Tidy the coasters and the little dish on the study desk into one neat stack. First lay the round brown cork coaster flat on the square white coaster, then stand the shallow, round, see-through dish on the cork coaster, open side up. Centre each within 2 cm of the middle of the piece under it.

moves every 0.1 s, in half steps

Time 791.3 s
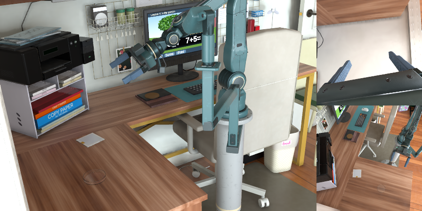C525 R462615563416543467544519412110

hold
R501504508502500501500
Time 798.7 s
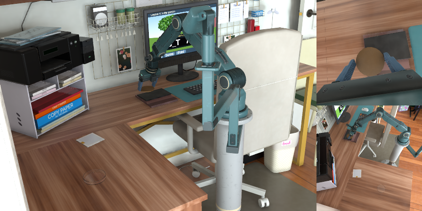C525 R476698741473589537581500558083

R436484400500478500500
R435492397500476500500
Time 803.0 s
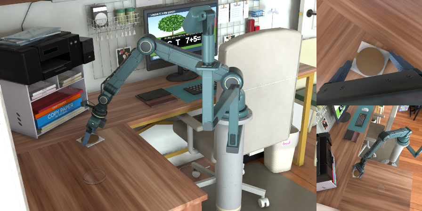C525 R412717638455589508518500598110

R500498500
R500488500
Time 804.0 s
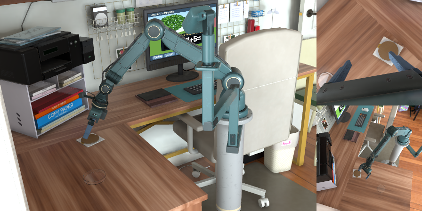C525 R418698615455589501502500600110

R531494375498476499500
R531502378500476500500
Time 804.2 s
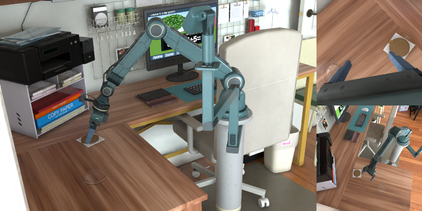C525 R421697603456590497494500600110

R531506378500476500500
R532512376500476500500
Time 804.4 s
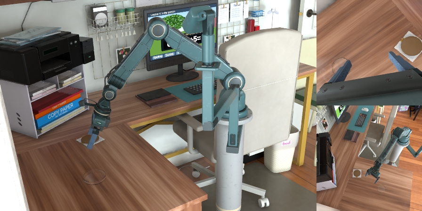C525 R424697591456590494486499599110

R532516376498478499500
R529526384498478499500
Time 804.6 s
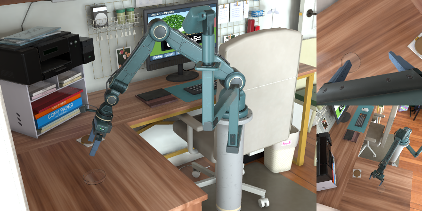C525 R427699579457590491478500598110

R527534392500480497500
R522538416500484500500
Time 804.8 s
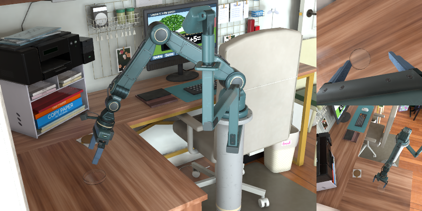C525 R429702568458590487471500596110

R515534441500492500500
R508526466500496500500
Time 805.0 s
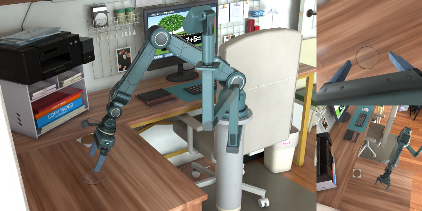C525 R431706562458590486468500595110

R503514482
hold
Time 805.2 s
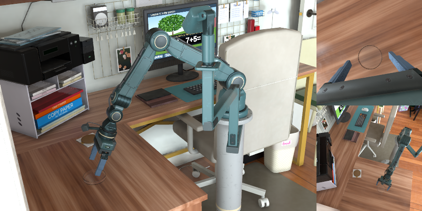C525 R432707560459590486467500594110

R500502500
R500500500
hold
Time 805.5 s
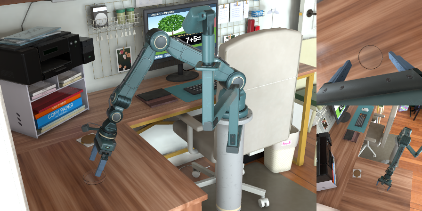C525 R432708559459590486467500594110

hold
R496506499500500500492
R492514501
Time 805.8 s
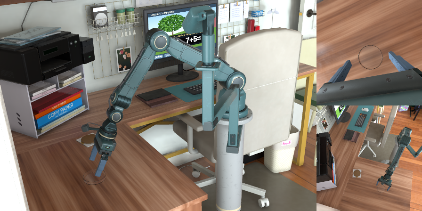C525 R431708559459590486467500594110

R489530501
R489542501
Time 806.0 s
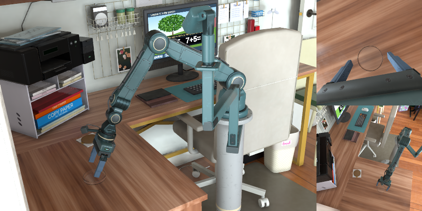C525 R430710560459590486467500594102

R493544500
R496536499
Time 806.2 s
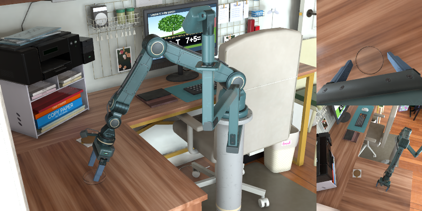C525 R430715560459590486467500594102

R498522499
R498512499
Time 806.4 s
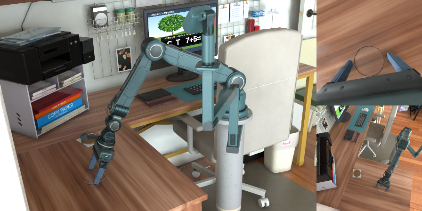C525 R429717559459590486467500594102

R500504500
hold
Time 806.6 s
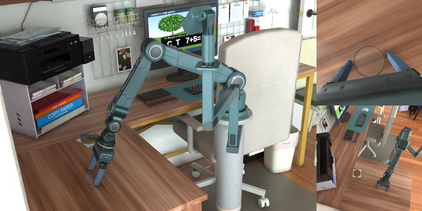C525 R429718559459590486467500594102

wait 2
R500500500500500500497
hold
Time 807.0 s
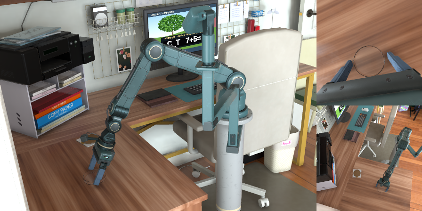C525 R429718559459590486467500594102

hold
hold
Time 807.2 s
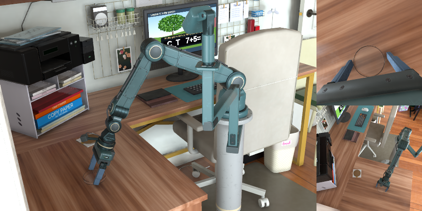C525 R429718559459590486467500594099

R500500500500500500497
hold
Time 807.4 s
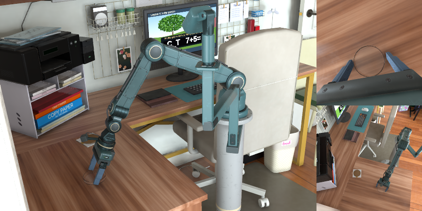C525 R429718559459590486467500594096

R500500500500500500497
hold
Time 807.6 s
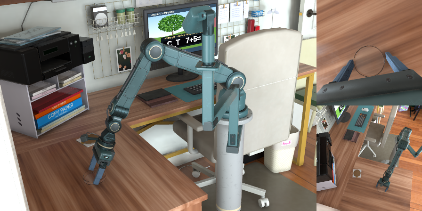C525 R429718559459590486467500594093

R500500500500500500497
hold
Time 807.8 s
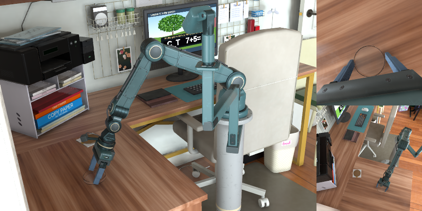C525 R429718559459590486467500594090

R500500500500500500497
hold
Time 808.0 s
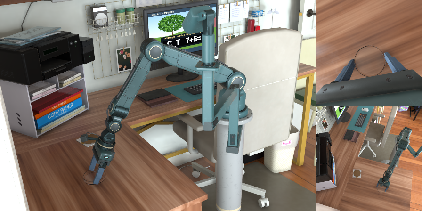C525 R429718559459590486467500594087

R500500500500500500497
hold
R500498500
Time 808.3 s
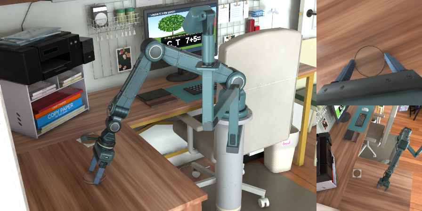C525 R429718559459590486467500594086

R500488500500500500497
R499472504
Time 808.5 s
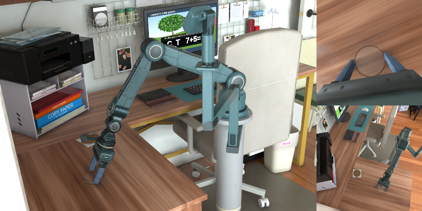C525 R429717559459590486467500594086

R495448519500504500500
R491428538500510500500
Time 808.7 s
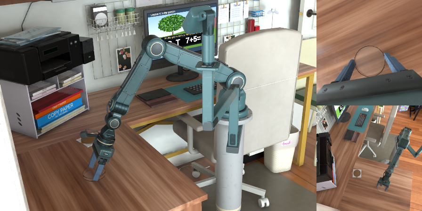C525 R429713561459590486468500595086

R484426566500516500500
R479436593500520500500
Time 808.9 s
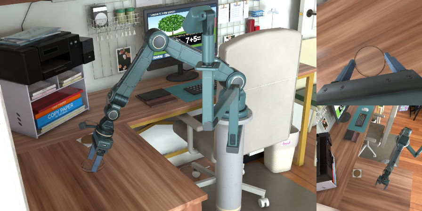C525 R428705566458590488472500596086

R475456612500524500500
R474470616500524500500
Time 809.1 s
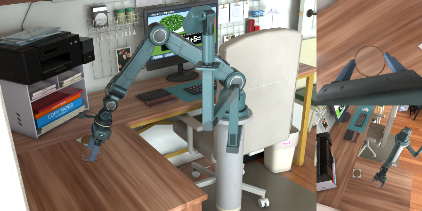C525 R425700576457590491480500598086

R473480620500524500500
R473486620500524500500
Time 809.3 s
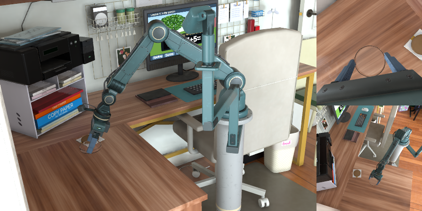C525 R423698588457590495488500599086

R473490623500524500500
R473494620500524500500
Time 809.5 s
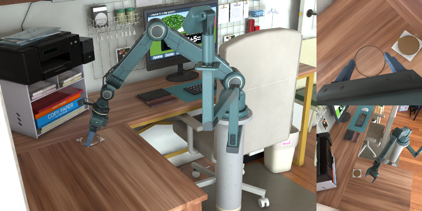C525 R420697600456590498496500600086

R474496622500524500500
R473500620502524501500
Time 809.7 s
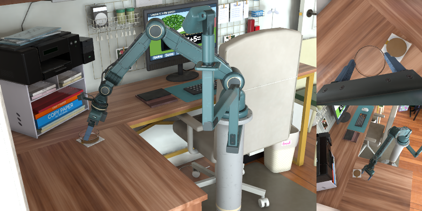C525 R418697612456590501504501600086

R477504616502522501500
R477510609500520500500
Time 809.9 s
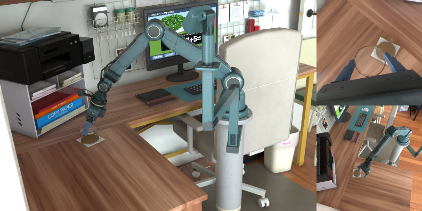C525 R415697623456590505512500599086

R480512588500514500500
R486516565500508500500
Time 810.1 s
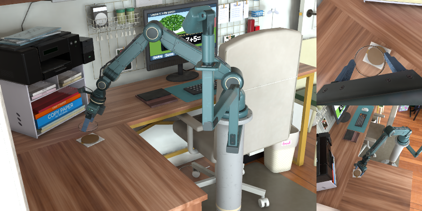C525 R413698632457590507517500599086

R492512537
R497508520
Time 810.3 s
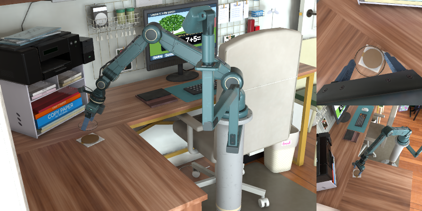C525 R412700637457590508518500598086

R498502506
hold
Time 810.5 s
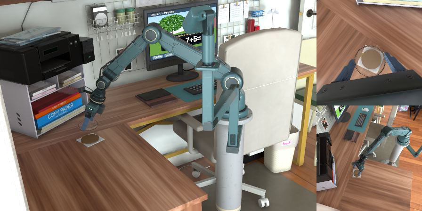C525 R412700638457590508518500598086

R500500500
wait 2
R500506500500502500500
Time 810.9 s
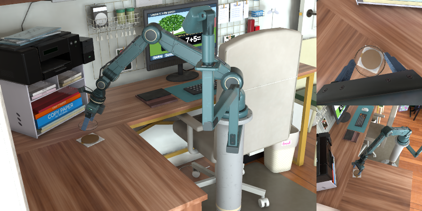C525 R412700638457590508518500598086

R500516500
R500536497
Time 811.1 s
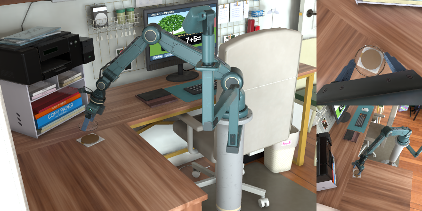C525 R412701638457590508519500598086

R500550497
R501556496
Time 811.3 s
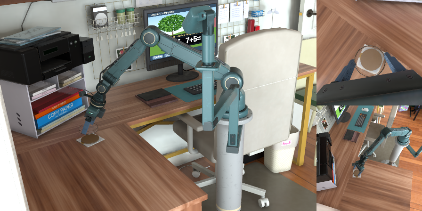C525 R412706638457590508519500598086

R501554498
R501542498
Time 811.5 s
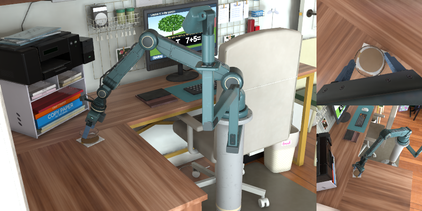C525 R412711637457590508519500598086

R500530500
R500516500
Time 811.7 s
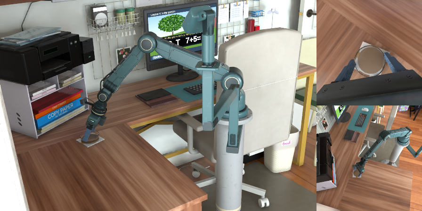C525 R412715637457590508519500598086

R500510500
hold
